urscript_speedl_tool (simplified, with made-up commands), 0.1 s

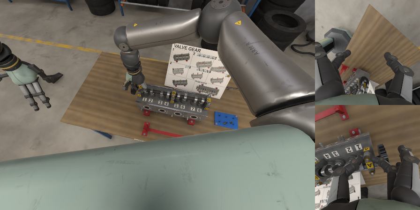R -106 580 386, 0 100 -1, -91 1 42, 17, tips 0 -20 145, 23 78 145, 0 15 145, -23 83 144. L -503 465 310, -1 100 0, -29 0 96, 83, tips 0 52 145, 23 -102 130, 0 -49 146, -23 -102 129. Base. Camera 780, 0 90 44, 100 0 0

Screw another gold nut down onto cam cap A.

right: speedl(in_tool([-0.012, -0.006, -0.011, 0.00, 0.00, -0.62]), a=5)
right: rq_move(211)
right: set_thumb([0.000, 0.000, 0.000])
right: set_index([0.000, 0.000, 0.000])
right: set_middle([0.000, 0.017, 0.005])
right: set_ring([0.000, 0.000, 0.000])
left: speedl(in_tool([0.000, 0.000, 0.000, 0.00, 0.00, 0.00]), a=5)
left: rq_move(85)
left: set_thumb([0.000, 0.000, 0.000])
left: set_index([0.000, 0.000, 0.000])
left: set_middle([0.000, 0.000, 0.000])
left: set_ring([0.000, 0.000, 0.000])
set_base([0.000, 0.000, 0.00])
